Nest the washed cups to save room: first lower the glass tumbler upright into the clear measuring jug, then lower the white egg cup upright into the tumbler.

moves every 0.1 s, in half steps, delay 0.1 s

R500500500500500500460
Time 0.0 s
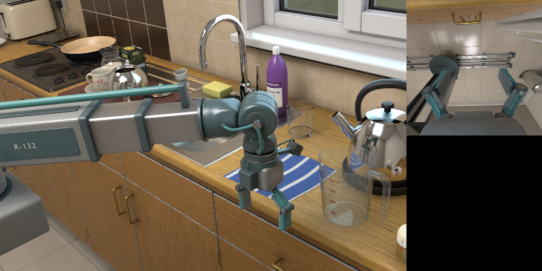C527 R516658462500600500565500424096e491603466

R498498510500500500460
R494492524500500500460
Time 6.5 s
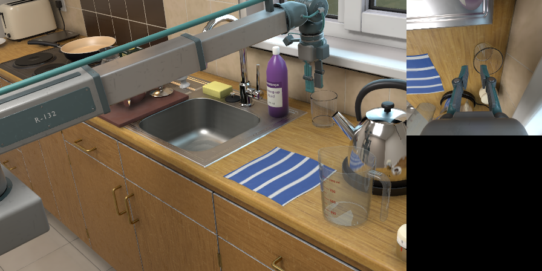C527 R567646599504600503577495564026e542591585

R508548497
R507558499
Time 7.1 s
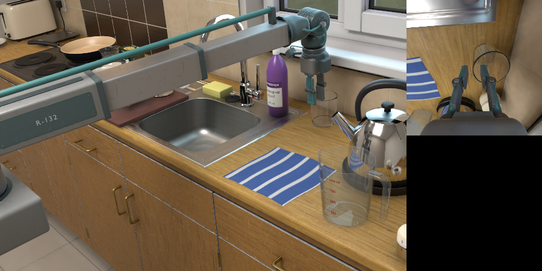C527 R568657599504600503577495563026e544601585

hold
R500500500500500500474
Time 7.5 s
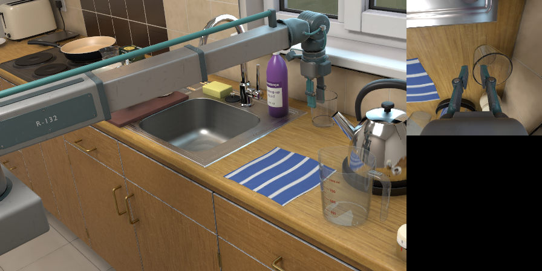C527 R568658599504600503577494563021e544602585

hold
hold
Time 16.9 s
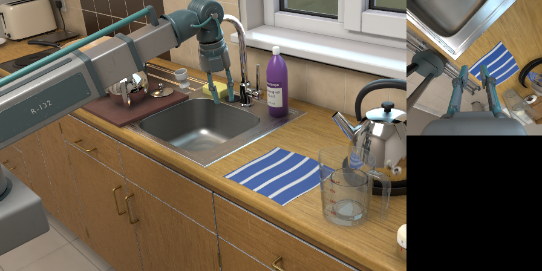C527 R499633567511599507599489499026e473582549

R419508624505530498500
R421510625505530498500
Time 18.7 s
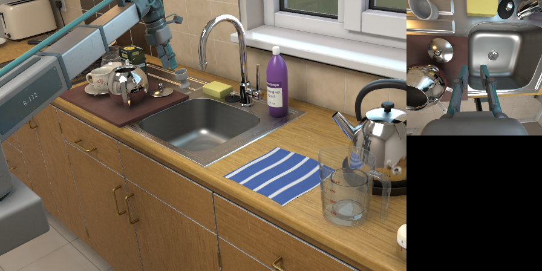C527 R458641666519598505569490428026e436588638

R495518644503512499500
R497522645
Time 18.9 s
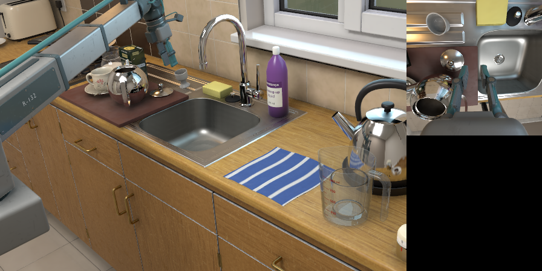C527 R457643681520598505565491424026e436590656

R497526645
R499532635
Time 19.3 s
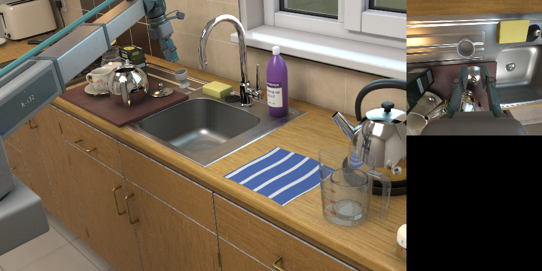C527 R457647702520598505564491424026e436593673

R499530561
R501520533
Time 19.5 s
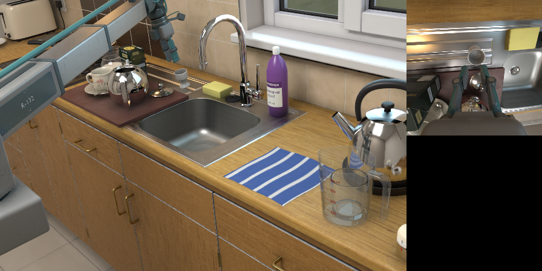C527 R457650709520598505564491424026e436595682

R499510517
hold
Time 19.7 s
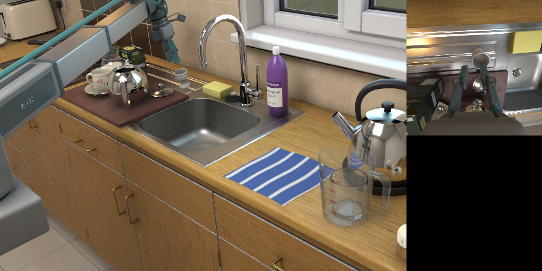C527 R457651712520598505564491424026e437597686

R499502502500502500500
hold
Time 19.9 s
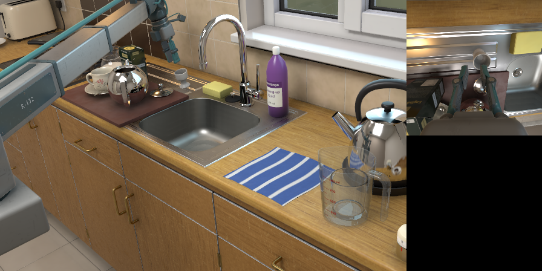C527 R457652713520598505564491424026e437598686

hold
R500500500
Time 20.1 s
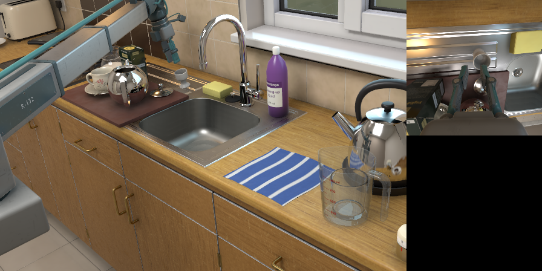C527 R457652712520598505563491423026e437598686

hold
R500508500
R503522499
R506540501
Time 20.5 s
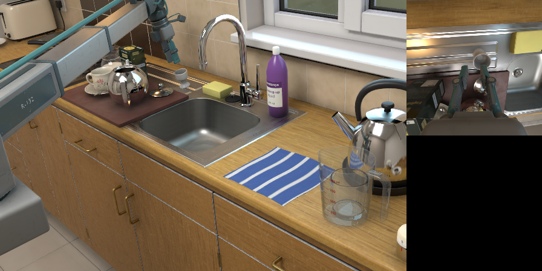C527 R457652712520598505563491423026e437598686

R511556500
R510558502
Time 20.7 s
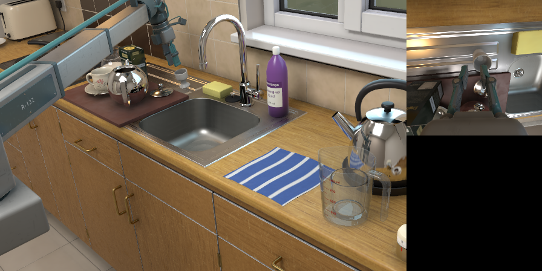C527 R457656712520598505563491423026e437600686

R508550501
R506536501
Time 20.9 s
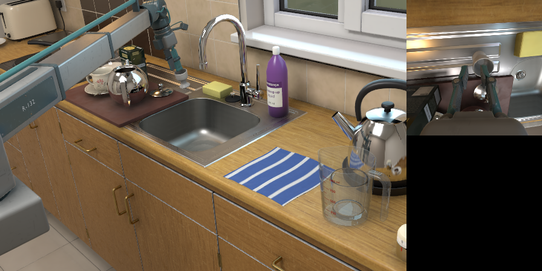C527 R458662713520598505563491423026e438607687

hold
hold
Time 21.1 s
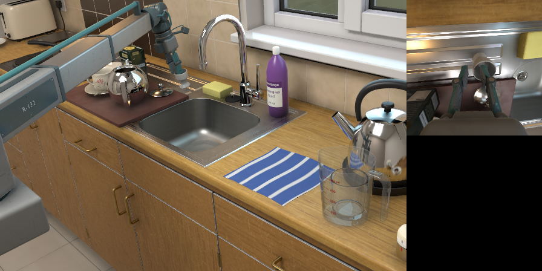C527 R459664713520598505563491423026e438608687

hold
R500500500500500500474
hold
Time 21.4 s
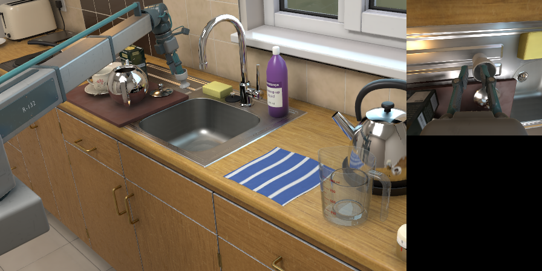C527 R459664713520598505563491423026e438609687

hold
hold
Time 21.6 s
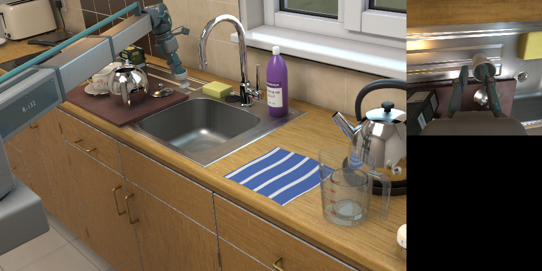C527 R459664713520598505563491423022e438609687

hold
hold
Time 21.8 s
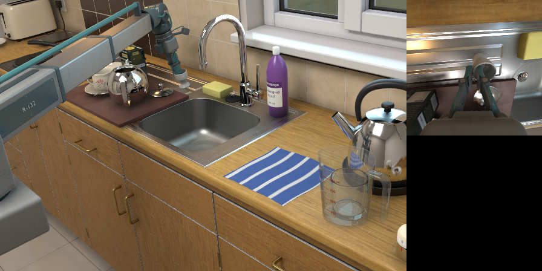C527 R459664713520598505563491423007e438609687

hold
hold
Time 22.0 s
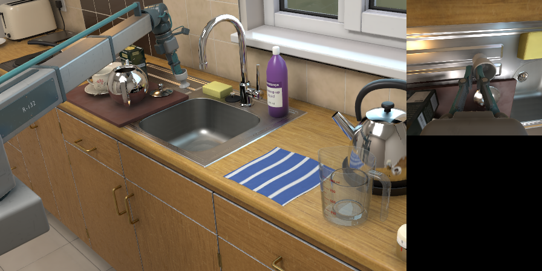C527 R459664713520598505563491423006e438609687

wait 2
R500484500
R501466498
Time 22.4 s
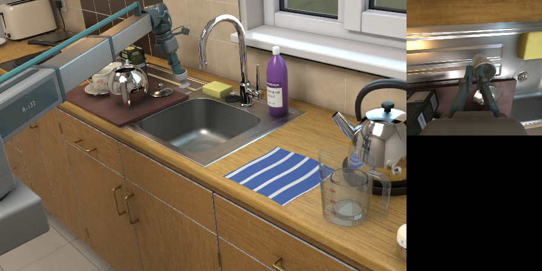C527 R459664713520598505563491423006e438609687

R501442494
R500428485
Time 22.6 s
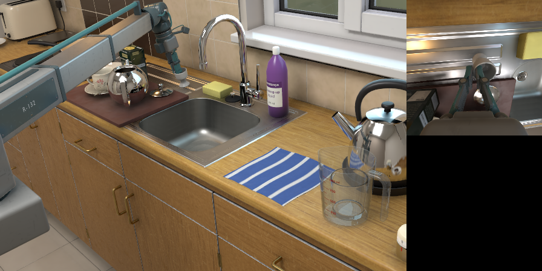C527 R459661712520598505563491423006e439605686

R501422474
R502424461
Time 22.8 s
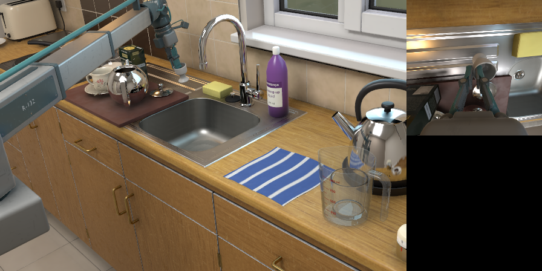C527 R459657712520598505563491423006e438602686

R501430448
R502436435499500502500
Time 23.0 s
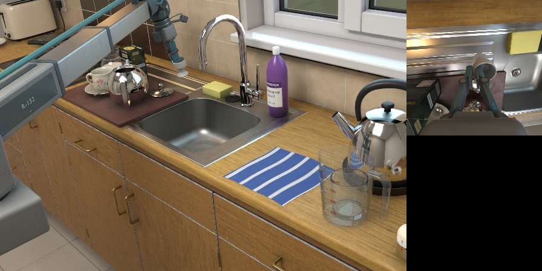C527 R459650709520598505564491423006e438596683

R503442423
R504448412
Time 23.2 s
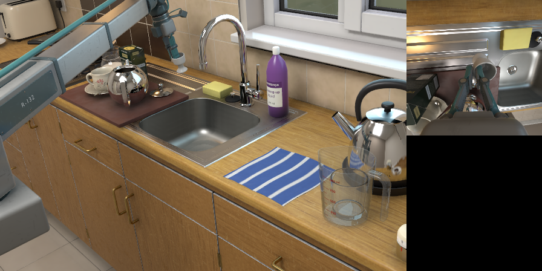C527 R459645704520598505564491423006e438591678

R503454399497500503500
R502460387
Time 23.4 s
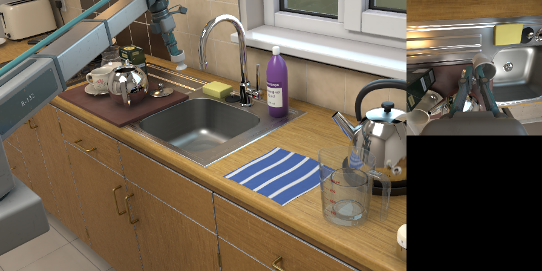C527 R459639695519598505564491423006e439586668

R504466377497500503500
R504472366497500503500
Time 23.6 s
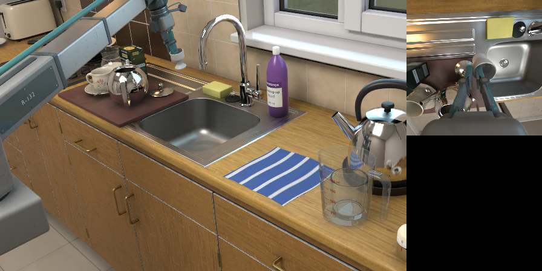C527 R460636686518598504564491423006e439583659

R504478362
R506484358497500503500
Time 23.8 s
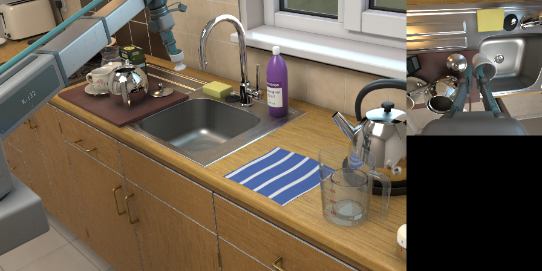C527 R460634675517598503564491424006e439581648

R510486358497500503500
R512486359497500503500
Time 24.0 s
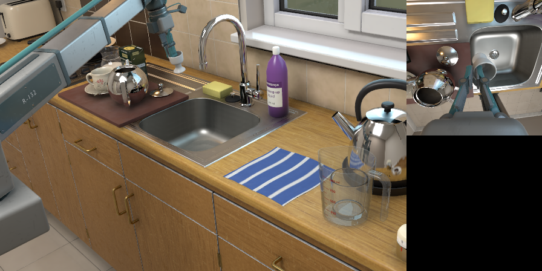C527 R460633666517599503564491424006e440581642

R516486359497500503500
R520488360497500503500
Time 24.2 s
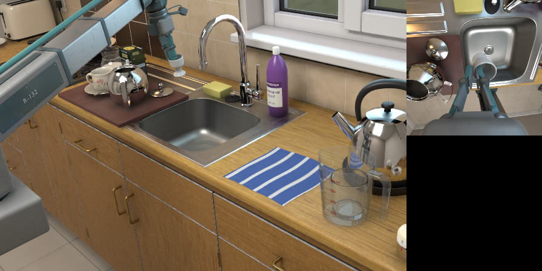C527 R461632654516599502564491424006e440580632

R526488361497500503500
R530488362
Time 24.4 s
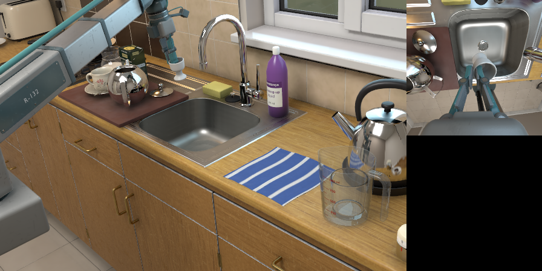C527 R463630640515599501564491424006e442579616

R534488364495500502500
R537488366
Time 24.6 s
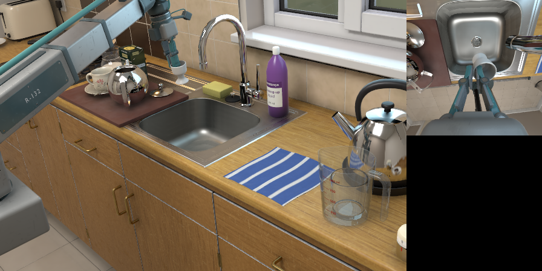C527 R466629628514599500564491424006e444578605

R544488366495500502500
R548488366497500503500
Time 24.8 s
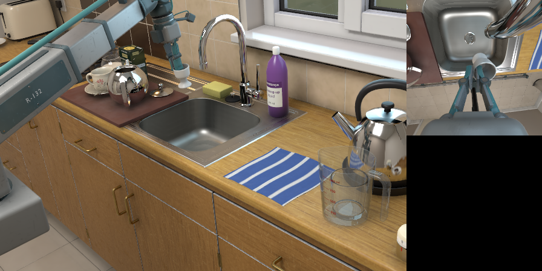C527 R468629620514599499564491424006e446578601

R552488368497500503500
R557490370
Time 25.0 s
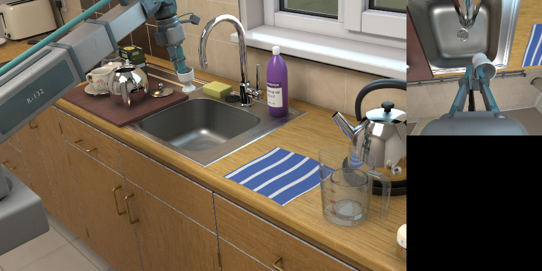C527 R473627606513599499565491424006e451577586

R560490373497500503500
R565490373
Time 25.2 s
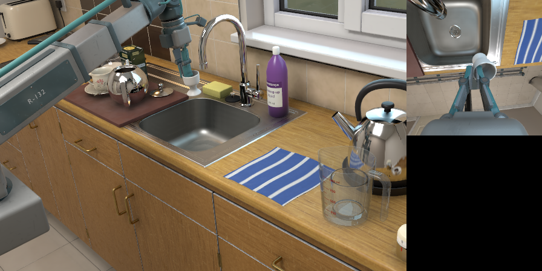C527 R478627595512599498565491424006e455576577

R570490376497500503500
R574490377
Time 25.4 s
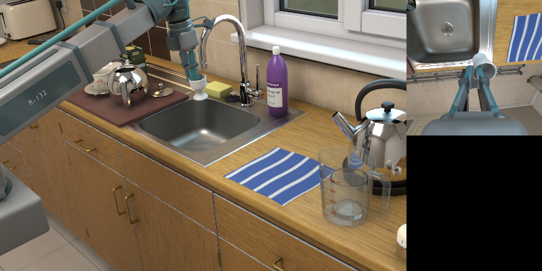C527 R481626588511599498565491424006e457576573

R577490379495500502500
R580490382
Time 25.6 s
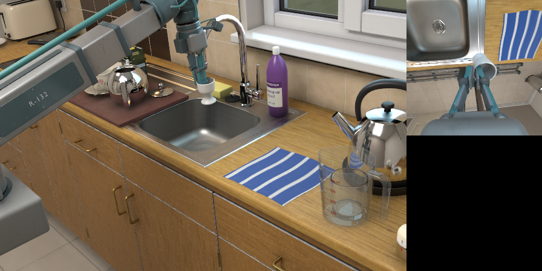C527 R487625577510599497565491424006e463575564

R584490384495502502500
R589490388
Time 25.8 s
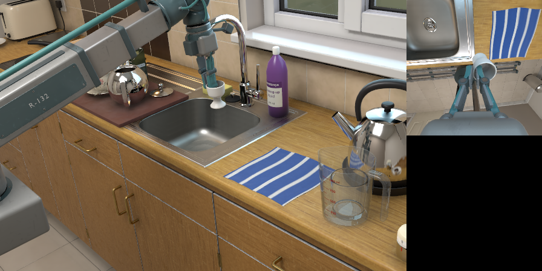C527 R496624565510599496565490425006e472574553

R592490390497500503500
R594490391
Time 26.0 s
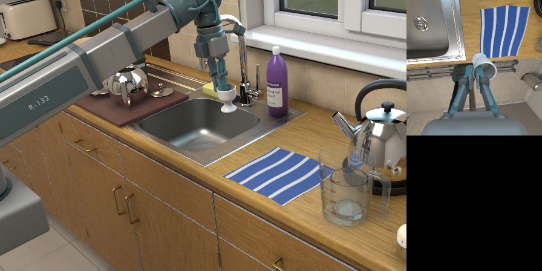C527 R503623556509599495565490424006e479573545

R595492393497500503500
R597492394
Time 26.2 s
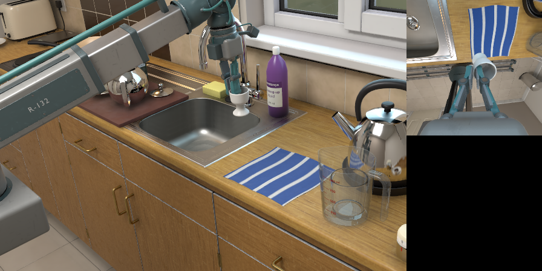C527 R509623549508600494565491425006e483573542

R599492395496500500500
R601494396496500500500
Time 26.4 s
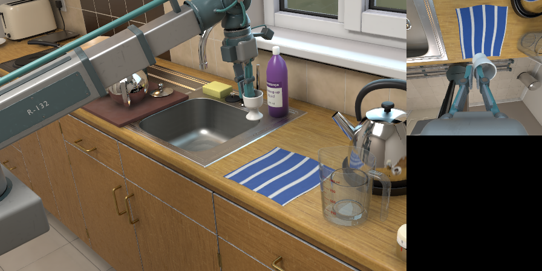C527 R519622538507600494565491424006e494572531

R601496396
R599496395
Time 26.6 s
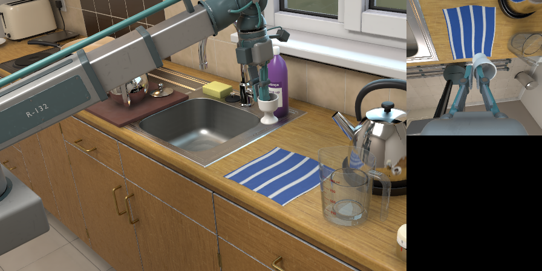C527 R525622531507600493565490425006e498572528

R599498395
R599500395
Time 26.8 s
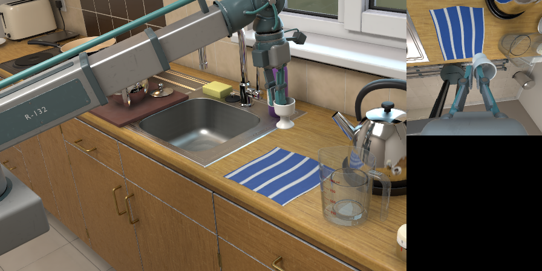C527 R533621523507599492565490425006e506571521

R598504397
R598508397
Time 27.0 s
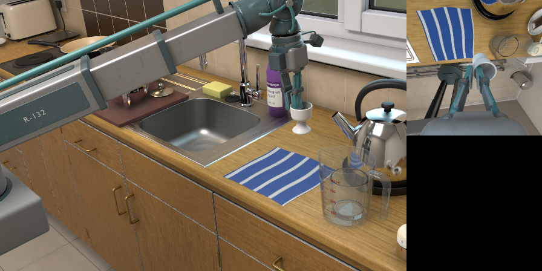C527 R541621514507599492565490425006e514571514

R593510403
R583510412
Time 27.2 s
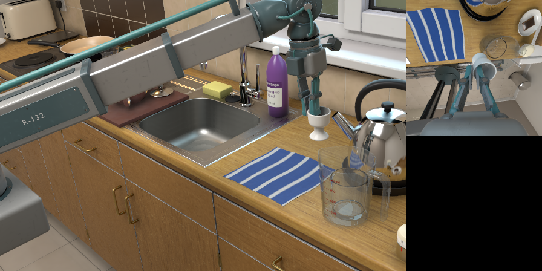C527 R552622503507599492565490425006e525572503

R565510432
R545508452
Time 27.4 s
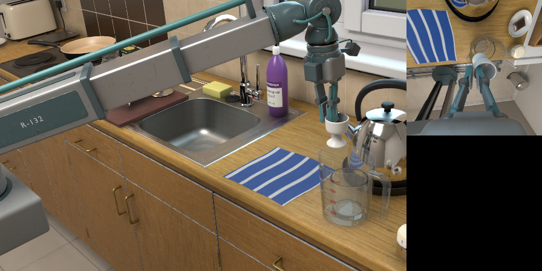C527 R558623496507599492565490425006e531572497

R527506473
R513502486
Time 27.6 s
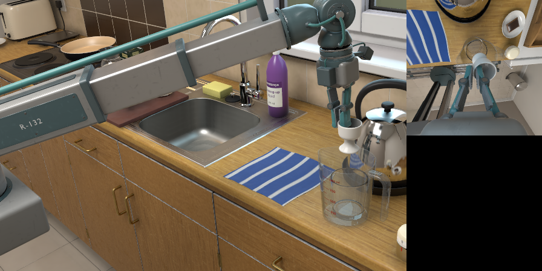C527 R562624492507599492565490425006e534573495

hold
hold
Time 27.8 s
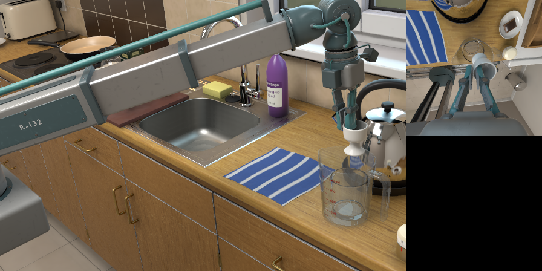C527 R563624491507599492565489425006e535573494

hold
R500514500
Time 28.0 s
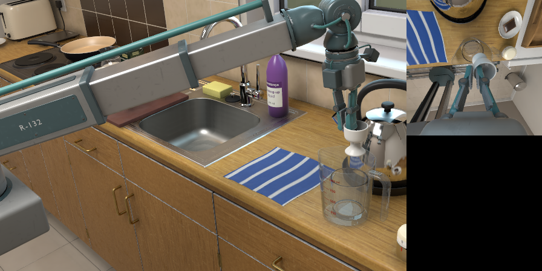C527 R563624491507599492565489425006e535573494

R499532502
R497558501
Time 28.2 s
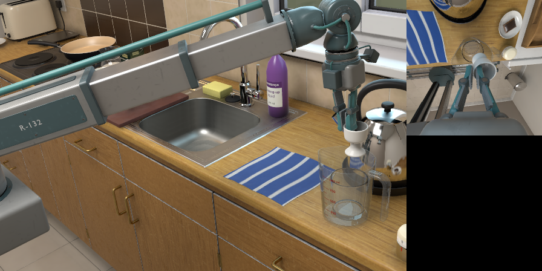C527 R563626491507599492565489425006e535575494

R497578501
R497594501
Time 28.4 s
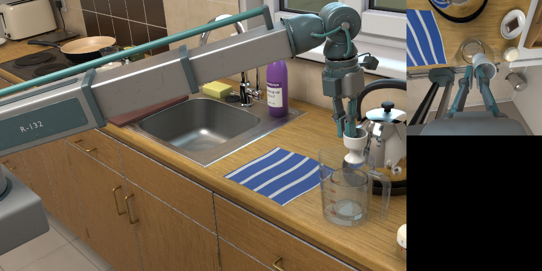C527 R563632491507599492565489425006e534580494

R499604502
R499606502
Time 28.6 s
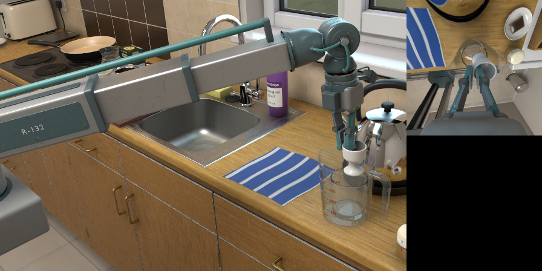C527 R563638491507599492565489425006e534583495

R500604500
R500592500
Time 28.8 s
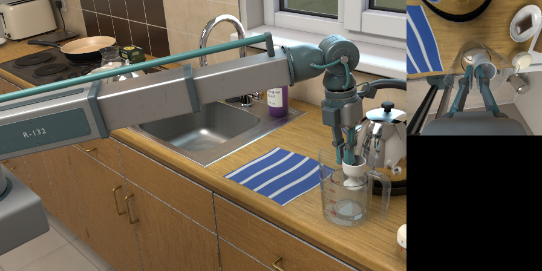C527 R563647491507599492565489425006e534591495

R500576500
R500554500
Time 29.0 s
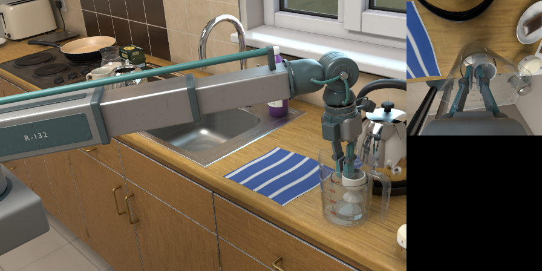C527 R563656491507599492565489425006e534601495

R498536499
R500518500
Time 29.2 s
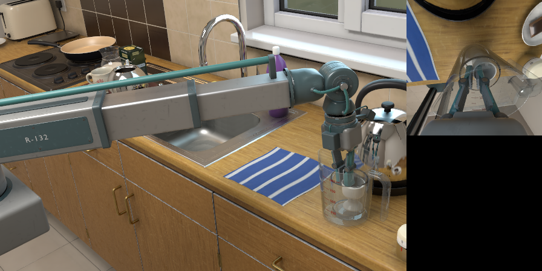C527 R563659491507599492565489425006e534603495

hold
hold
